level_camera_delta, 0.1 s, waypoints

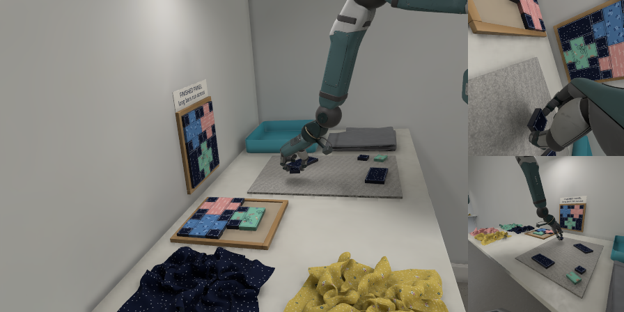R 153 463 1255, 7 89 45, -99 0 17, 19, tips 15 22 125, 15 69 126, 6 43 72. Base. Camera 518, -3 30 95, 99 10 0

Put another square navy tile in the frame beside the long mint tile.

R491495474494501500497t500501500i500498500m500500500 B500500499
